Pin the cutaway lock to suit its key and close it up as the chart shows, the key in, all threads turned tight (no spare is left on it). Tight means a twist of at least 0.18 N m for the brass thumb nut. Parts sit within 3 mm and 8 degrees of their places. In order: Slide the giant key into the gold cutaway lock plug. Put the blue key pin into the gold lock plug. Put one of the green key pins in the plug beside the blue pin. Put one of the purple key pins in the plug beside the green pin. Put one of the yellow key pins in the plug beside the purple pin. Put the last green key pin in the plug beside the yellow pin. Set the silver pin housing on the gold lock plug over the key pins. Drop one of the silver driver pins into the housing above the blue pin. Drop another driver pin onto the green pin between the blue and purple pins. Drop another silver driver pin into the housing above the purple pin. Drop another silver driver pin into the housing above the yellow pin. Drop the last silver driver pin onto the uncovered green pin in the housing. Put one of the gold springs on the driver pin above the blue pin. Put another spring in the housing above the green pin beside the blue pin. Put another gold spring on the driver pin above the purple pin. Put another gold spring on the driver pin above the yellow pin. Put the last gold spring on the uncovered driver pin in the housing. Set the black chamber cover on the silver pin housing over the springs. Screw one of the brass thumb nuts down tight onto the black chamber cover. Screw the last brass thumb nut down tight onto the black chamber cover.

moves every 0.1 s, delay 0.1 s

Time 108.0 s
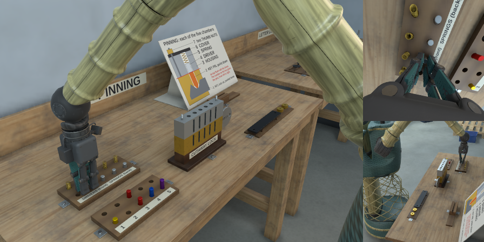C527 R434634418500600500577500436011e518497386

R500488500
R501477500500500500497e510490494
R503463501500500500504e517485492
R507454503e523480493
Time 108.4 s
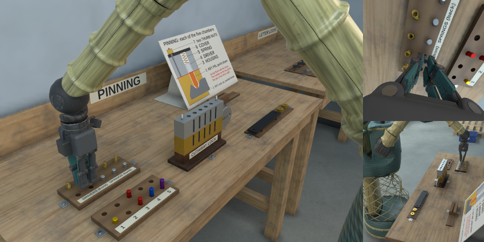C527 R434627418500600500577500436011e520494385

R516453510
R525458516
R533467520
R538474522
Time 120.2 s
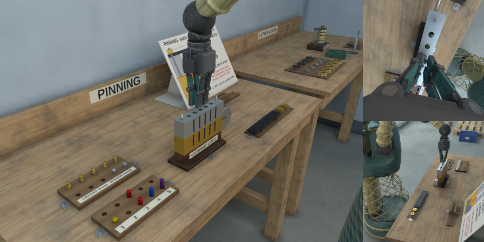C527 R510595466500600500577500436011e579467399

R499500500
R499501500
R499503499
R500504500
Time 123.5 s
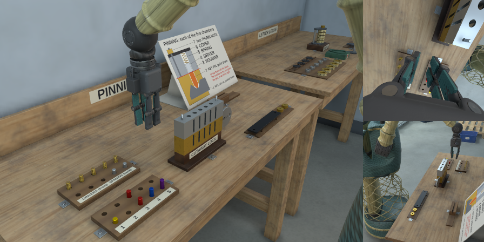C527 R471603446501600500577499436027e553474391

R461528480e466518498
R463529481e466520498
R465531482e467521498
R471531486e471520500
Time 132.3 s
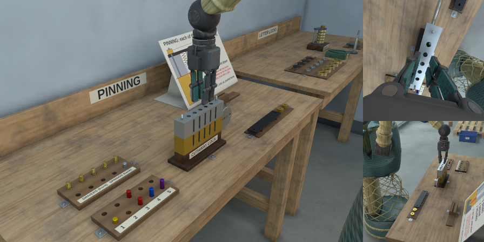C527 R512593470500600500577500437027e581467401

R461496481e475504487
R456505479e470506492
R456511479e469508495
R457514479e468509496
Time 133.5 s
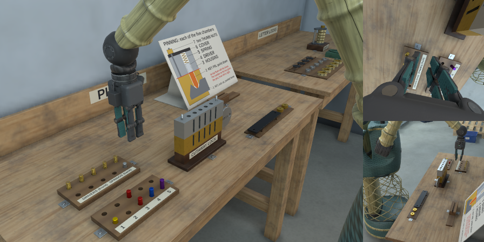C527 R459611444501600500577499437027e541480392

R484536492e476517505
R493530496e483513507
R498522499e490509506
R500512500e495504504
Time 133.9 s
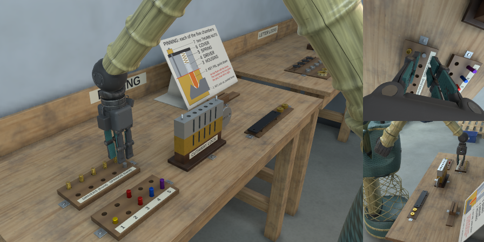C527 R453626441501600500577499436027e529488393

R501504500e499501501
hold
hold
hold
R500506501500501500497
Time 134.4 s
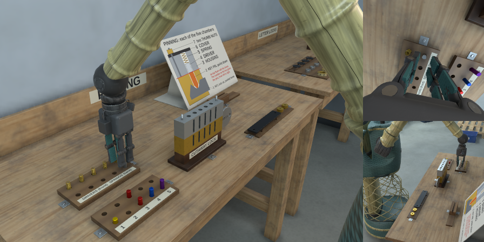C527 R453628441500600500577500437027e528489394

R500511501
R500512500
R500510500
R500507500
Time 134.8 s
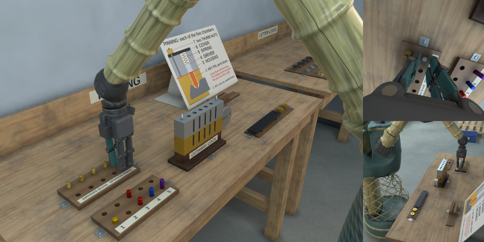C527 R453632441500600500577500436024e526491395

R500505500
hold
hold
R500500499500500501484
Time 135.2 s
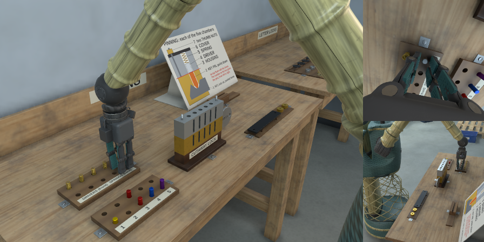C527 R453634442500600500577500436024e525492396

hold
hold
R500499500
R500497500
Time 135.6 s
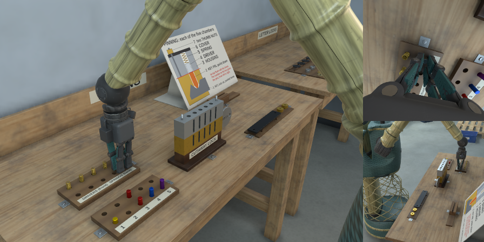C527 R453634441499600500577500436011e525492396

R500488500500500500497
R501476500500500500497
R503461501500500500504e518484488
R507452503
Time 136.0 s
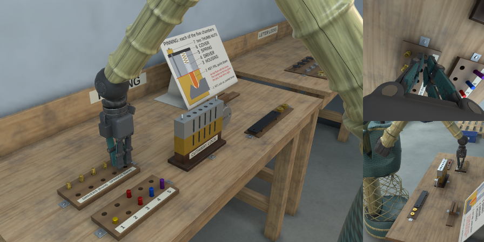C527 R453629442499600500577500436011e528489395

R519455509
R531464516
R539473522
R543478523e532483504
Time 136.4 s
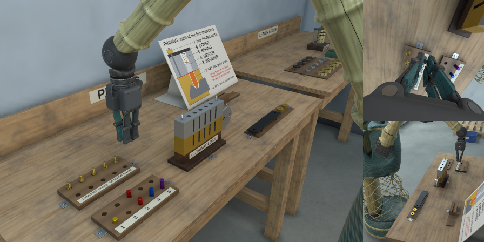C527 R461610446499600500577501436011e542480393

R544481522e532485503
R544481523
R546481525
R546481525
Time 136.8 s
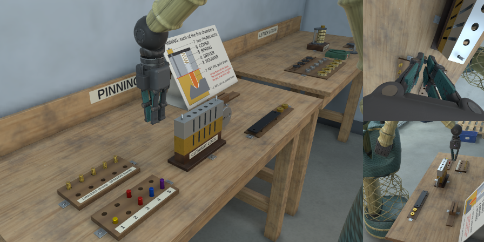C527 R478602455499600500577501436011e557473396

R546482524
R545483524e531491502
R546486524
R544489523
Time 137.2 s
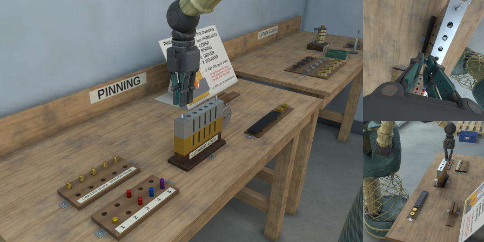C527 R501594467499600499577500436011e574468399

R538497520e519497504
R529505516e506499501
R514512508
R504514502
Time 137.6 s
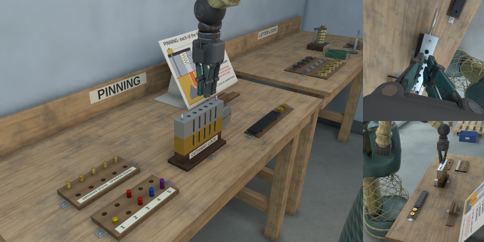C527 R517592476499600499577500436011e583466402

R501509500501500499500
R500503500
hold
hold
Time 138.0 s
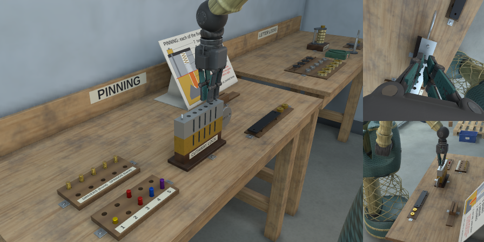C527 R519596477500600500577500436011e581467403

R499500500
R498501500
R498503499
R499504499
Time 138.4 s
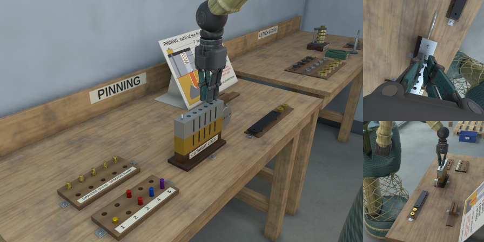C527 R518596477500600500577500436011e581467403

R500505499
R501505500
R501505500
R500505500
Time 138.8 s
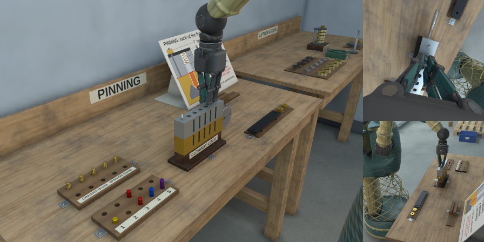C527 R518598477500600500577500436011e580467404

R500504500
hold
R500500499
hold
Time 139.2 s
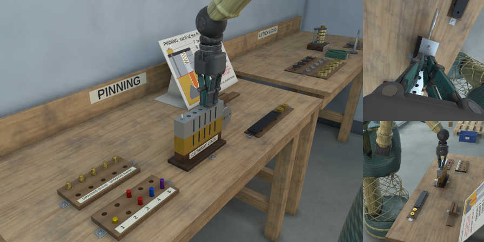C527 R518600477500600500577500436011e579468405

hold
R500500500500500500510
R500500500500500500509
hold
hold
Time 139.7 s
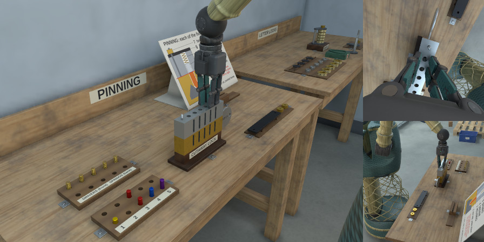C527 R518600477500600500577500436021e579468405

R500494499
R499484499
R492478495500500500507
R479479487e494498484
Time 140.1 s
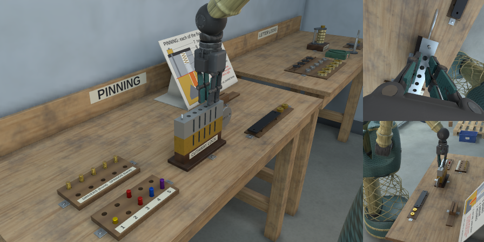C527 R518597477500600500577500436020e581467404

R467487480e483500483
R459496476e476503485
R456503474e472505488
R456508474e471506490
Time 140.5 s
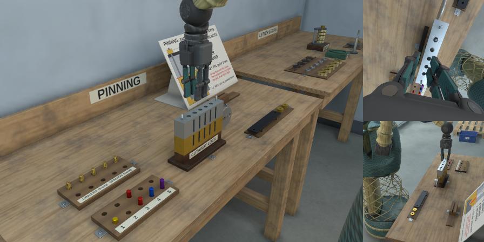C527 R505591469500600500577500436027e574467397

R456509474e471507491
R456511474e471509492
R456512474e470510492
R456513473e470511491
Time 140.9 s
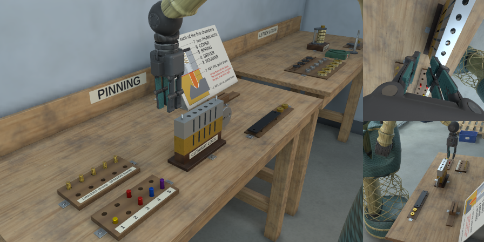C527 R486595457501600500577500436027e561471392

R455513474e470513491
R457514475e470514492
R457515475e470514492
R457515475e470515492
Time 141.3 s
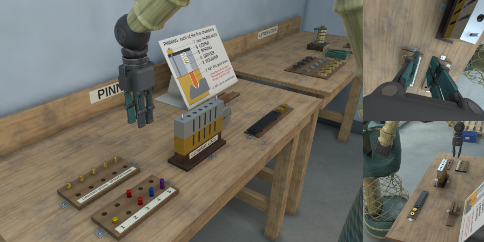C527 R466601446501600500577500436027e547476387

R457515475e471517491
R457515474e471518491
R458516475e471519491
R458517475e471521491
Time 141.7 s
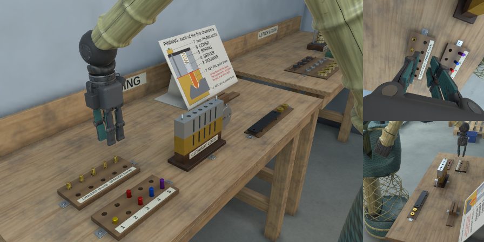C527 R447607434501600500577500436027e533484382

R458519475e471523491
R458520475e473522500
R462521478e477520509
R469523483
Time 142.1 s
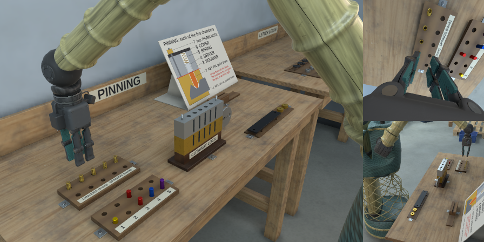C527 R429615423501600500577500436027e520494379

R480522489
R491518494
R498511499
R501504501
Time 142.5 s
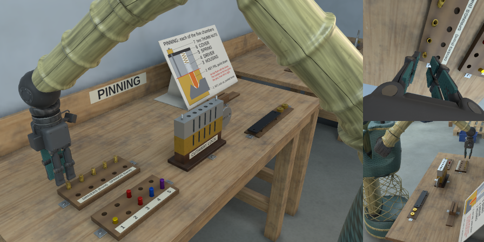C527 R419625417501600500577500436027e512502380

hold
hold
hold
hold
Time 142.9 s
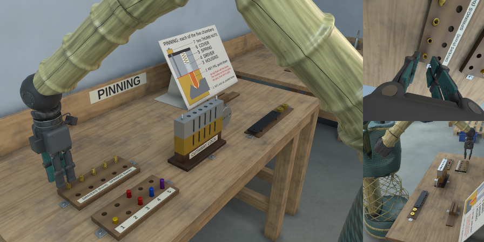C527 R419626417500600500577500436027e512502381

hold
R501500500
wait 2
R500500500
hold
R500503500500499500497
R501508500
R501511500
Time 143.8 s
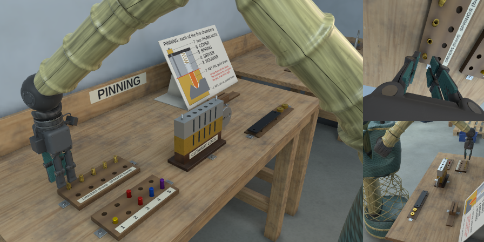C527 R419626417500600500577500436027e512502381

R500512500
R500510500
R500506500
R500503499
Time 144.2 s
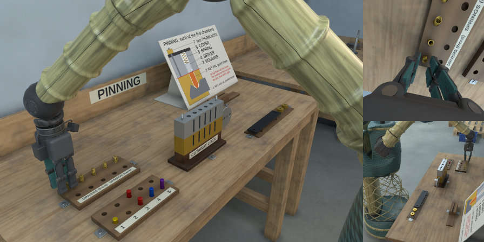C527 R419632417500600500577500436024e510504382

hold
hold
R501500500500500500484
hold
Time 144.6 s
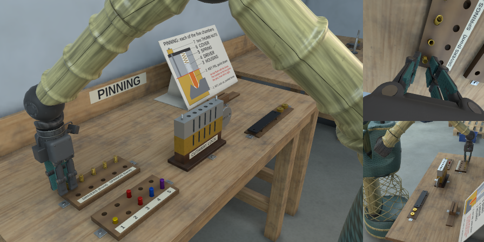C527 R419632417500600500577500436024e510504382

R500499500
hold
R500498500
R500490500500500500497
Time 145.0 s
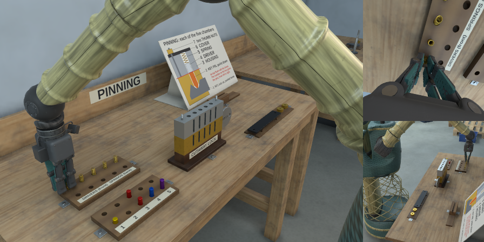C527 R419632417500600500577500436011e510504382

R500478500
R501466500e512487493
R503460501
R514463506
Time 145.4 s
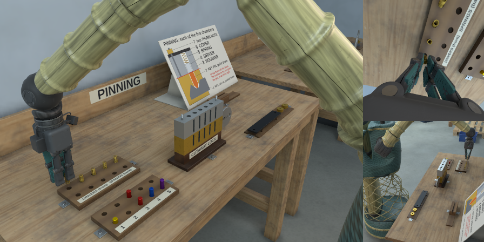C527 R420624418500600500577500436011e514500381

R527470513
R537475518
R541477519
R542480518e531477503
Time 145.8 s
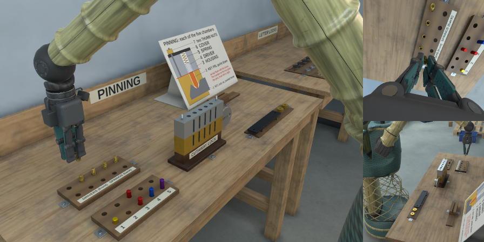C527 R430610423499600500577500436011e525490382

R543482519e531479502
R544483521
R545483522
R545484521
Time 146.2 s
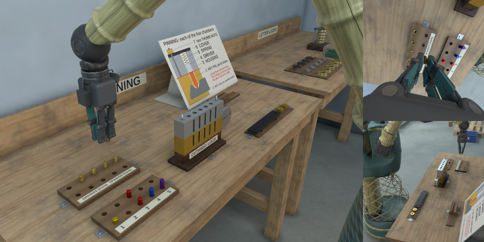C527 R449601431499600500577501436011e540480384

R545484520
R545484520e532485502
R545485521
R544485520
